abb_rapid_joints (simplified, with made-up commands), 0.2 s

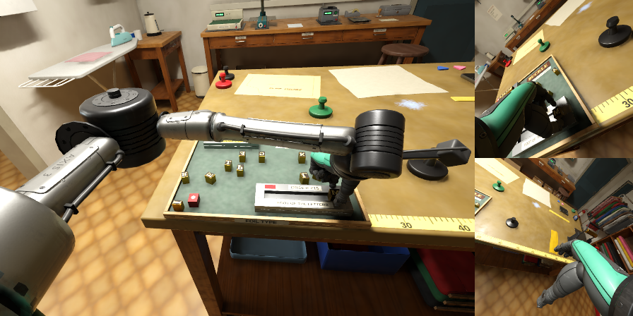R joints 143 84 -85 102 93 -101 19, 415 -419 343, 0 0 -100, 100 0 0, 96, tips 15 -12 123, 21 106 124, 4 106 125, -13 107 122, -28 104 102. L joints 96 25 -89 108 50 -97 100, 509 16 46, 2 0 -100, -94 -33 -2, 18, tips 15 -23 124, 15 -69 125, 7 -44 71, -10 -41 65, -21 -39 58. Torso joints 217. Base. Head 26 31. Camera 150 39 398, 68 38 -63, 43 -90 -7
T_ROB_R: MoveAbsJ [142.6,83.6,-85.3,101.9,93.1,-101.0,18.6], v10, fine, tool0;
T_ROB_R: g_MoveTo 96.0;
T_ROB_R: Set_thumb [14.9,-12.0,123.1];
T_ROB_R: Set_index [21.1,105.6,124.2];
T_ROB_R: Set_middle [3.9,106.3,125.3];
T_ROB_R: Set_ring [-12.5,106.7,121.6];
T_ROB_R: Set_little [-28.1,104.4,102.2];
T_ROB_L: MoveAbsJ [96.0,25.0,-89.4,107.9,49.7,-97.4,100.0], v10, fine, tool0;
T_ROB_L: g_MoveTo 18.2;
T_ROB_L: Set_thumb [15.1,-23.2,124.0];
T_ROB_L: Set_index [15.3,-69.1,125.0];
T_ROB_L: Set_middle [6.6,-43.8,70.9];
T_ROB_L: Set_ring [-9.9,-41.0,64.9];
T_ROB_L: Set_little [-21.3,-39.2,58.5];
Set_torso [217.4];
Set_base [0.0,0.0,0.0];
Set_head [25.9,30.7];

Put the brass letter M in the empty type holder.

T_ROB_R: MoveAbsJ [142.6,83.6,-85.3,101.9,93.1,-100.9,18.6], v10, fine, tool0;
T_ROB_L: MoveAbsJ [97.8,25.8,-89.3,108.8,51.5,-97.4,99.5], v60, fine, tool0;
T_ROB_L: g_MoveTo 17.2;
T_ROB_L: Set_thumb [15.0,-24.2,123.9];
T_ROB_L: Set_index [15.2,-68.9,125.0];
T_ROB_L: Set_middle [6.6,-43.8,72.2];
T_ROB_L: Set_ring [-9.9,-40.0,65.9];
T_ROB_L: Set_little [-21.4,-39.4,59.4];
Set_base [-0.1,0.0,0.0];
